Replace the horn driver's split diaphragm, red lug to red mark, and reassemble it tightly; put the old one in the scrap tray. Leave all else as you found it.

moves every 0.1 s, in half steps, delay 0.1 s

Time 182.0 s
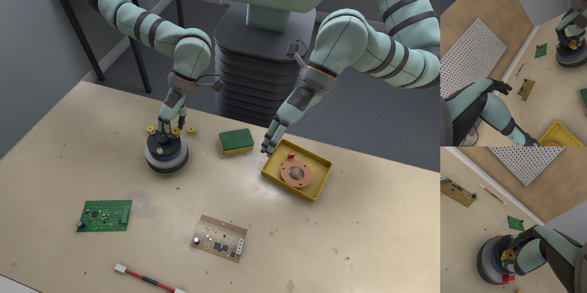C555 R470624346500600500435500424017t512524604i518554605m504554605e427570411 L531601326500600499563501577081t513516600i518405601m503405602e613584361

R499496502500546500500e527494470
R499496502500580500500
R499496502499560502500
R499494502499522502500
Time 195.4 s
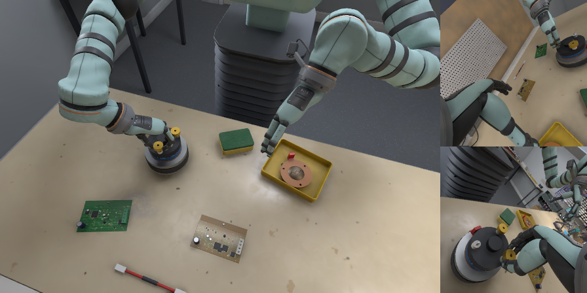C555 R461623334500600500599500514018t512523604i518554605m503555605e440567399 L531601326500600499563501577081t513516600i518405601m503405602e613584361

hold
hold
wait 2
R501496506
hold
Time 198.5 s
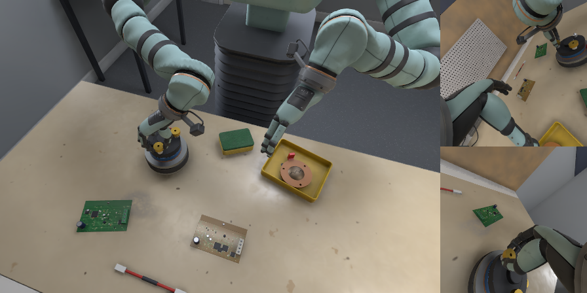C555 R461623333500600500401500484017t514525604i518554605m503554605e442569398 L531601326500600499563501577081t513516600i518405601m503405602e613584361

R501496506500476500500
R501496506500458500500t500499500i500502500m500502500
R499498504500434500500t500498500i500502500m500502500
R501498503501412498500t500496500i500503500m500505500e441498544
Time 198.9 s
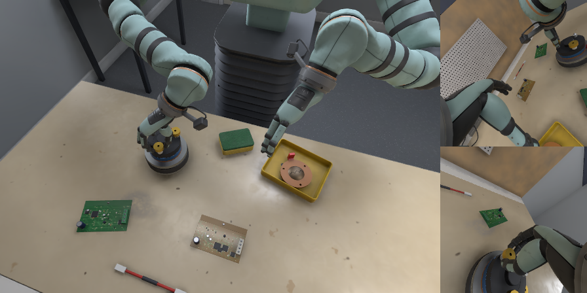C555 R461623333500600500406500467021t514523604i518557606m503556605e439570401 L531601326500600499563501577081t513516600i518405601m503405602e613584361

R501496503500400500500t499496500i500504500
R499496502500396500500i500502500
R499498502500396500500t499498500
R499496504499398497500
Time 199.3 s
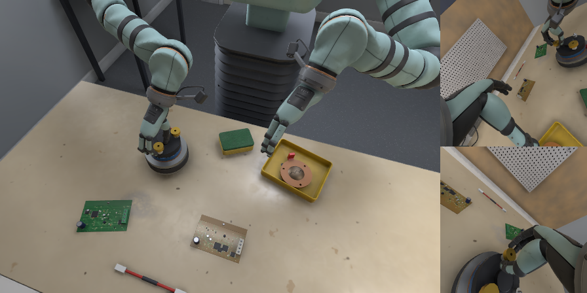C555 R462624334500600501451500413029t514519604i518561606m503561606e426569412 L531601326500600499563501577081t513516600i518405601m503405602e613584361

R499498504499398497500
R499496502501396498500
R499496502501398498500
R497494501499402497500m501500500
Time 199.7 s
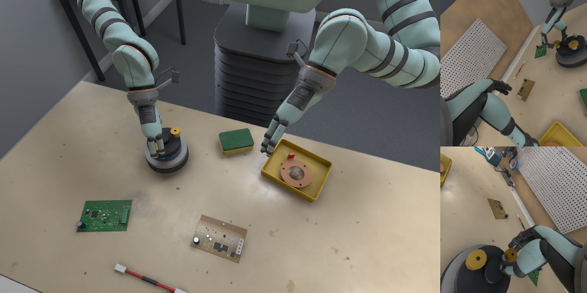C555 R462624334499600501527501404030t513518604i518561606m503561606e419565419 L530601326500600499563501577081t513516600i518405601m503405602e613584361

R498494499499402497500
R500496500499398497500
R502496501498396499500
R503496502498398499500
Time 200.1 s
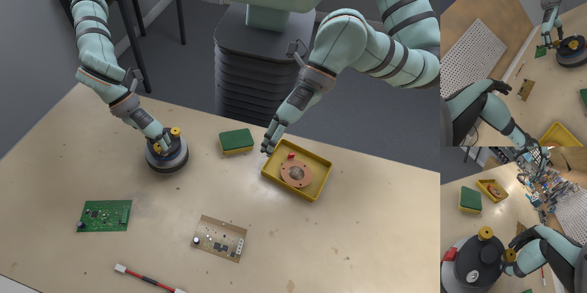C555 R461624334500600501586501448030t513518604i518561606m504561606e424568414 L530601326500600499563501577081t513516600i518405601m503405602e613584361

R502496504500426500500
R502494504500468500500
hold
hold
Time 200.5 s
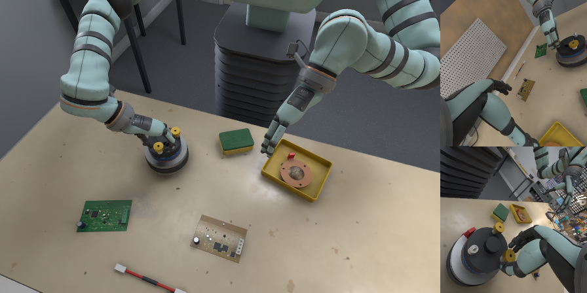C555 R461623334501600500600499499030t513518604i518561606m504561606e435569403 L531602326500600499563501577081t513516600i518405601m503405602e613584361

R501498503
hold
hold
hold
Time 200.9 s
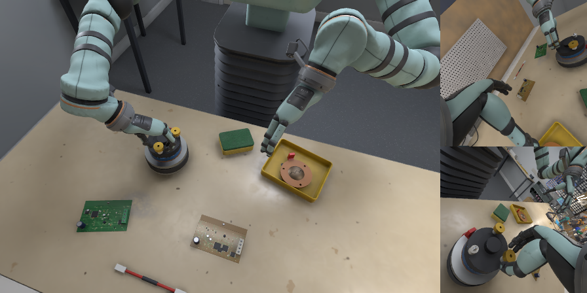C555 R461623334501600500600499498030t513518604i518561606m504561606e435569403 L530601326500600499563501577081t513516600i518405601m503405602e613584361

hold
hold
hold
R499498502
hold
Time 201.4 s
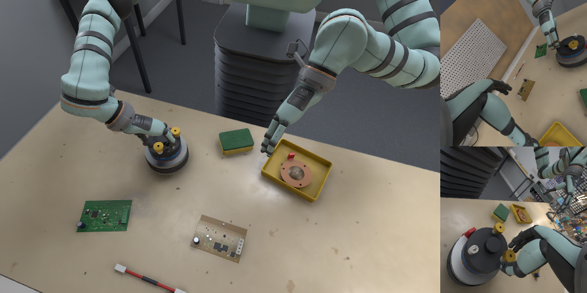C555 R461623334501600500600499498030t513518604i518561606m504561606e435569403 L531601326500600499563501577081t513516600i518405601m503405602e613584361

R501496503499500502500
hold
hold
R513498509
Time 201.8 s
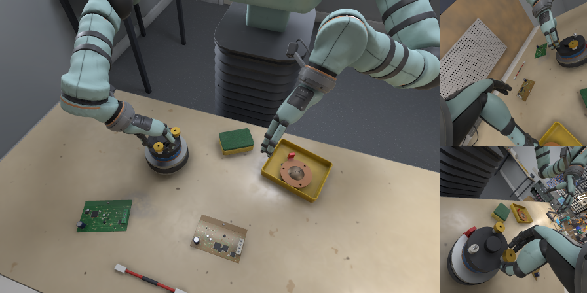C555 R461623334500600500600500498030t513518604i518561606m504561606e435569403 L531601326500600499563501577081t513516600i518405601m503405602e613584361

R524498514
R526496515
R524496511t499503500
R524496504t499506500
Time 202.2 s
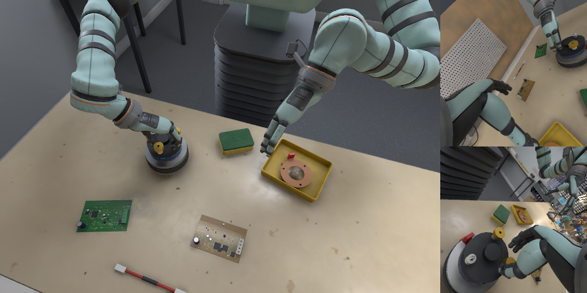C555 R465624336500600500600500498035t513513605i518561606m504561606e433570405 L530601326500600499563501577081t513516600i518405601m503405602e613584361

R524496500
R524496492t497510499
R519496486t495511499
R511496483t492510499
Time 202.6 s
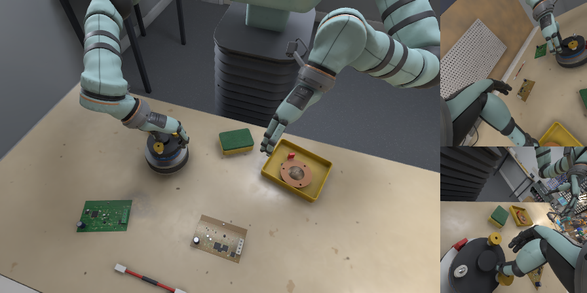C555 R469624336500600500600500498034t520514605i518561606m504561606e434570404 L530601326500600499563501577081t513516600i518405601m503405602e613584361

R503496481t489508499
R495496482t489503499
R487496487t492498499
R483496493t496496500
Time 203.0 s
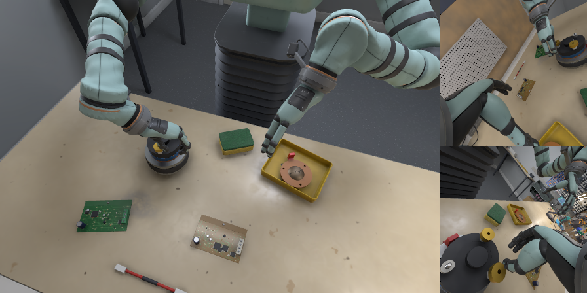C555 R469624331500600500600500498022t510526604i518561606m504561606e438570401 L531602326500600499563501577081t513516600i518405601m503405602e613584361

R481496499t499495500
R480496508t501494501
R482496512t503494501
R486498517t505493501
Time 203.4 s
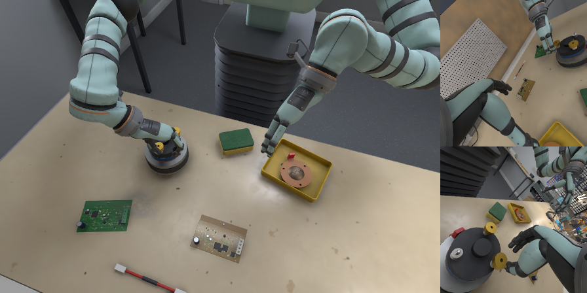C555 R465623331500600500600500498025t506523603i518561606m504561606e439569400 L531601326500600499563501577081t513516600i518405601m503405602e613584361

R490498522t507493501
R496498524t510496501e483496510
R506496523t510499501e486496507
R515496517t509502501
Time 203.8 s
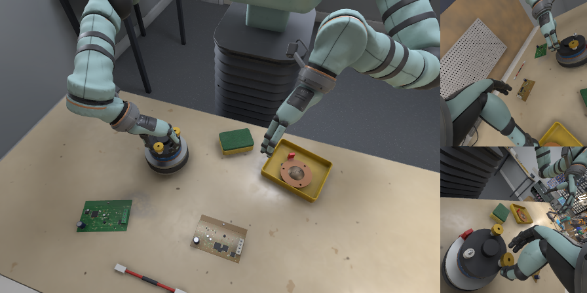C555 R463624334500600500600500498035t510513604i518561606m504561606e435569403 L530601326500600499563501577081t513516600i518405601m503405602e613584361

R520498513t506505500
R521496505t503505500
R520496499t500506500
R519496494t498505500
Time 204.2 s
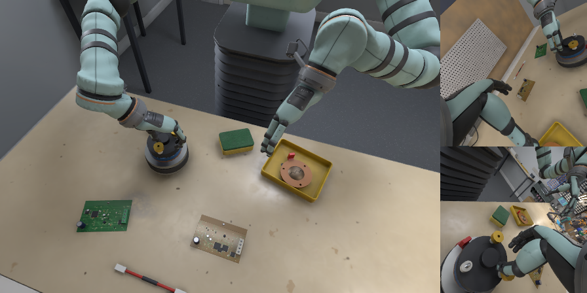C555 R467624336500600500600500498033t519515605i518561606m504561606e433569405 L531601326500600499563501577081t513516600i518405601m503405602e613584361

R517496490t496504500
R509496487t493504499
R501496484t491503499
R494496484t490501499
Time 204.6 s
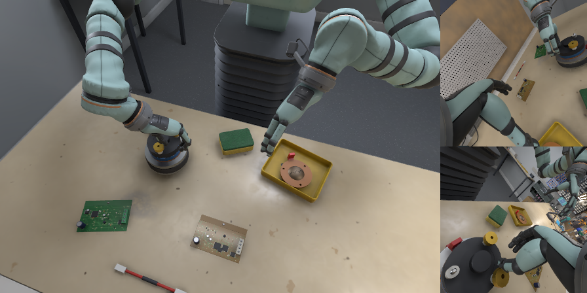C555 R470623334500600500600500498027t519522604i518561606m504561606e436569403 L531601326500600499563501577081t513516600i518405601m503405602e613584361

R487498487t491497500
R481500492t493494501
R477500499t495492501
R476498508t497490502
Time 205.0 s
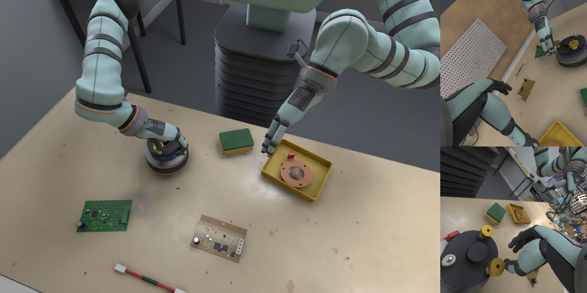C555 R468623331500600500600500498023t509525603i518561606m504561606e439569400 L531601326499600499563501577081t513516600i518405601m503405602e613584361

R477498513t500489502
R483498518t503490502
R490498522t506493501
R497498522t508497500
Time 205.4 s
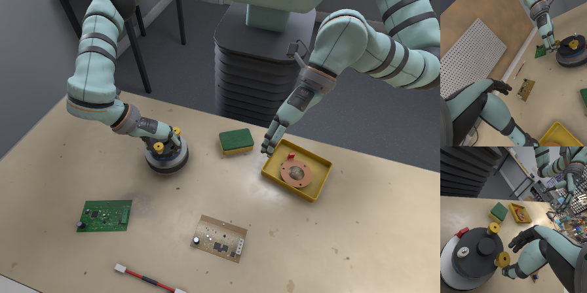C555 R464624332500600500600500498034t506514605i518561606m504561606e437569401 L531601326500600499563501577081t513516600i518405601m503405602e613584361

R505496521t507501500
R513496516t505503500
R517496511t503505500
R521498505t502506500
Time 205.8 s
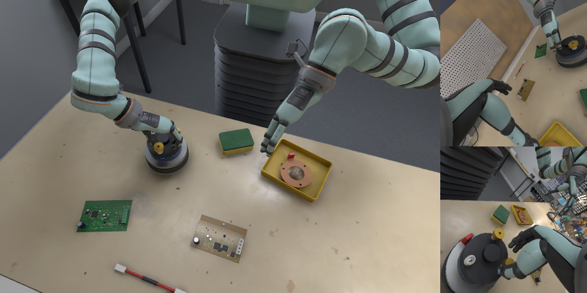C555 R465623336500600500600500498037t514511605i518561606m504561606e433569405 L530601326500600499563501577081t513516600i518405601m503405602e613584361

R522498500t500507499
R522496496t498509499
R520496489t496510499
R511496483t494508499
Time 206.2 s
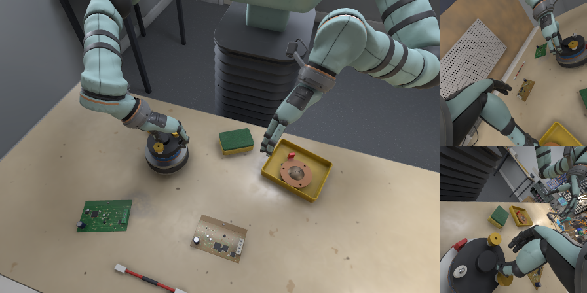C555 R469624336500600500600500498033t519515605i518561606m504561606e434570404 L530601326500600499563501577081t513516600i518405601m503405602e613584361

R502496482t492506499
R492498483t492502499
R487498487t493498500
R482498495t495495501
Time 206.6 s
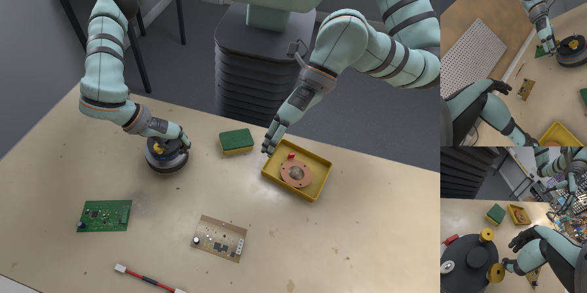C555 R469623331500600500600500498023t513525603i518561606m504561606e438569401 L531601326500600499563501577081t513516600i518405601m503405602e613584361

R480498501t497494501
R478498507t499491502
R477498513t502490502
R472498520t504488502
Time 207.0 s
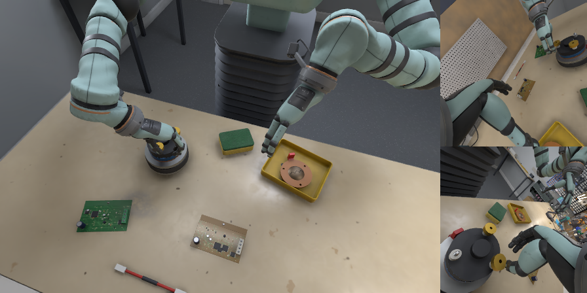C555 R466623331500600500600500498024t506524603i518561606m504561606e439569400 L531601326499600499563501577081t513516600i518405601m503405602e613584361

R471500521t507491502
R483498518t509495501
Rt504501500
R501496503t501503500
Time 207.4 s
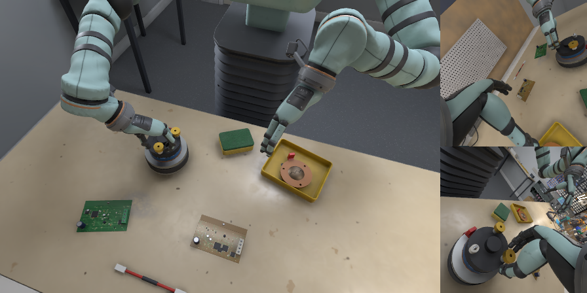C555 R461624334500600500600500498034t513514605i518561606m504561606e435569403 L530601326500600499563501577081t513516600i518405601m503405602e613584361

Rt500504500
hold
hold
hold
R513498509
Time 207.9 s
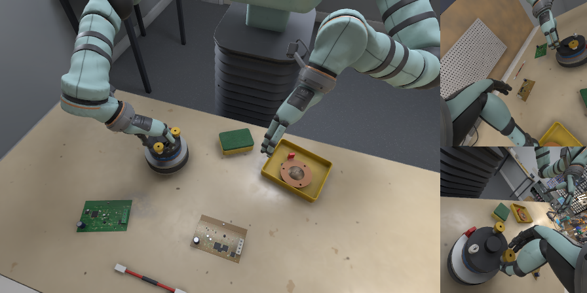C555 R461624334500600500600500498030t513518605i518561606m504561606e435569403 L531601326500600499563501577081t513516600i518405601m503405602e613584361

R526498515
R526498515
R522498510t499503499e498496499
R523496506t499506499
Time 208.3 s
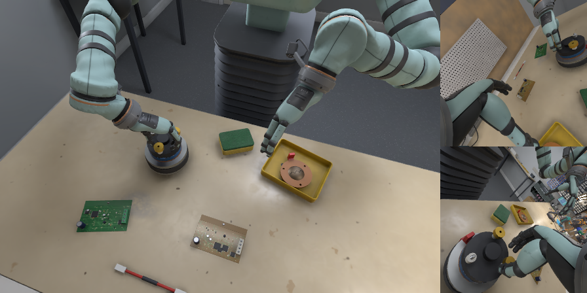C555 R464624336500600500600500498035t513513605i518561606m504561606e433570405 L530601326500600499563501577081t513516600i518405601m503405602e613584361

R524496500t499508499
R524496492t498510499
R519496486t496510498
R511496483t493509498
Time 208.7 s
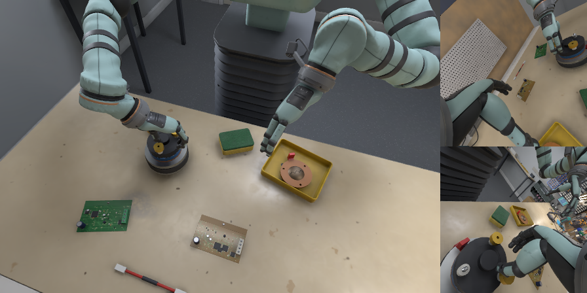C555 R469624336500600500600500498034t518515605i518561606m504561606e434569404 L530601326500600499563501577081t513516600i518405601m503405602e613584361

R503496481t490506499
R494496484t491501500
R487496487t494498500
R483496493t497496501
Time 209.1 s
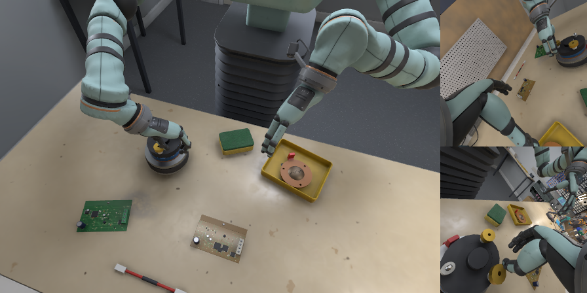C555 R470624332500600500600500498023t511525603i518561606m504561606e438569401 L531601326500600499563501577081t513516600i518405601m503405602e613584361

R480498501t499494501
R480498508t501494501
R479498513t503492501
R475498519t505491502
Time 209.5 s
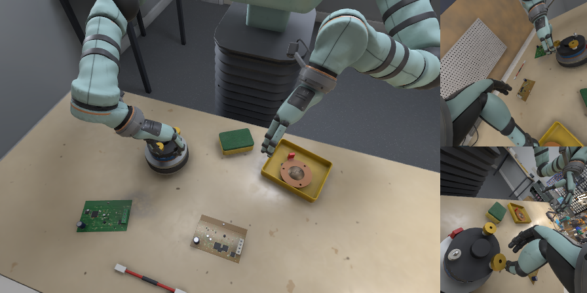C555 R466624331500600500600500498024t506524603i518561606m504561606e439569400 L531601326500600499563501577081t513516600i518405601m503405602e613584361

R473498523t507492502
R483498518t509496501
Rt504501500
Rt501503500
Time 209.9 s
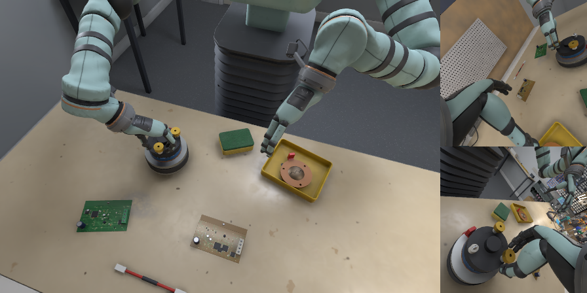C555 R461624334500600500600500498033t512515605i518561606m504561606e435569403 L530601326500600499563501577081t513516600i518405601m503405602e613584361

hold
Rt499502500
hold
hold
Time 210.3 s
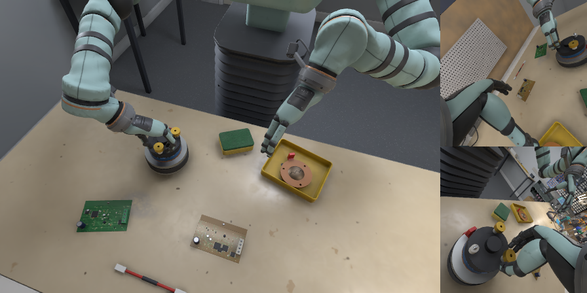C555 R461624334500600500600500498031t513517605i518561606m504561606e435569403 L531601326500600499563501577081t513516600i518405601m503405602e613584361

R501496503500482500500
R501496503500468500500
R501496503500476500500
hold
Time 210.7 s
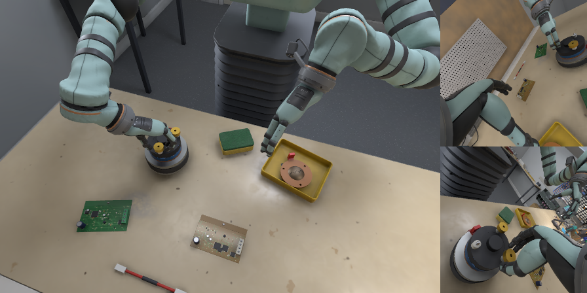C555 R461624334500600500599500513031t513518605i518561606m504561606e439568400 L531601326500600499563501577081t513516600i518405601m503405602e613584361

hold
hold
hold
Rt500504500i499496500m500497500
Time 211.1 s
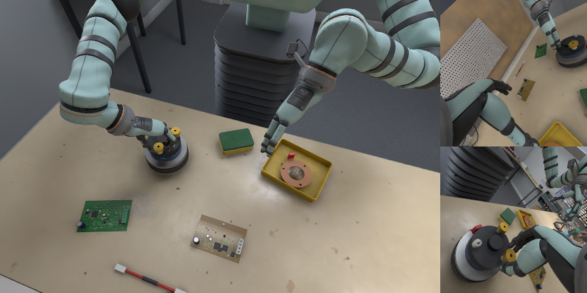C555 R461624334500600500599500514031t513518605i518561606m504561606e440568399 L531601326500600499563501577081t513516600i518405601m503405602e613584361

Rt500506500i499494500m500494500
Rt500506500i500494500
R502496504t500506500i500494500m500494500
Rt500504499i500497499m500499499
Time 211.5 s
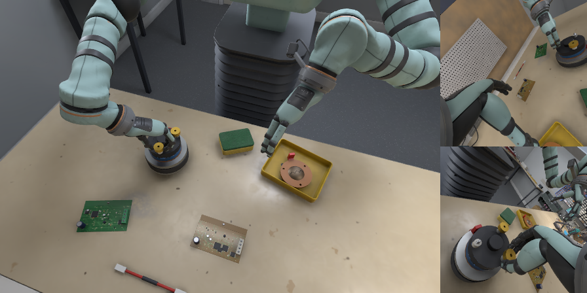C555 R461624334500600500599500514021t513522605i518555606m504556606e440568399 L531601326500600499563501577081t513516600i518405601m503405602e613584361

Rt501512496i500492497m500497498
Rt502520492i499488495m500495497
Rt502521492i499487495m500493497
R501494503500504500500t501521493i499487496
R501494503500524500500m500493498
R503496502500550500500
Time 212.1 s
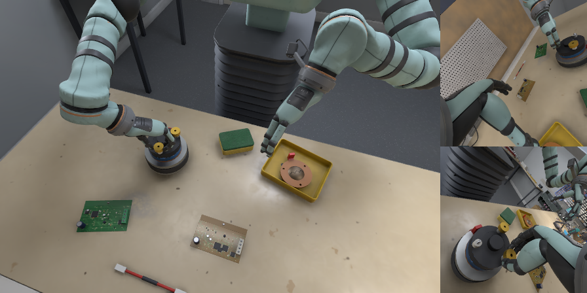C555 R461624334500600500599500513017t513525604i517554605m504555605e440568399 L530601326500600499563501577081t513516600i518405601m503405602e613584361

R501496503500578500500e429504558
R501496503500598500500
R501496503499608502500
R499496502497610501500
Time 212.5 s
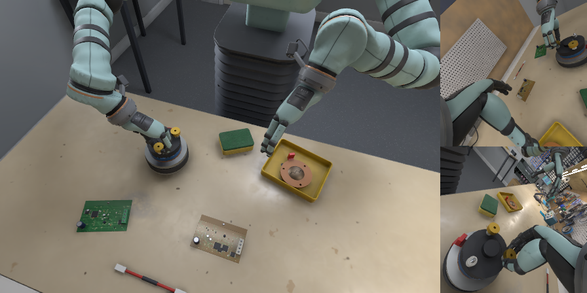C555 R461624334499600501591501460017t512525604i518554605m503555605e426569411 L531601326500600499563501577081t513516600i518405601m503405602e613584361

R499498502498604499500
R501498503499598497500e489480509
R501498503500598500500e504516501
R499496502499604502500
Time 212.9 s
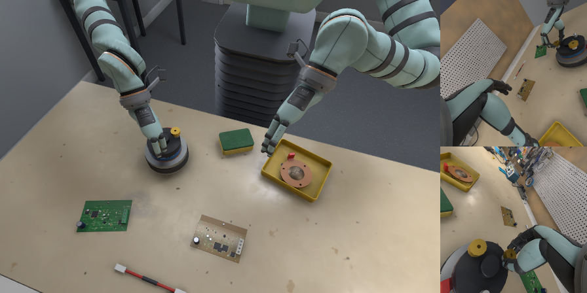C555 R461624334500600501536501407017t512525604i518554605m503555605e418562418 L531601326500600499563501577081t513516600i518405601m503405602e613584361

R497496501497610501500
R497496501499612502500
R497496501501612503500t504519493i499485495
R497496501501610503500
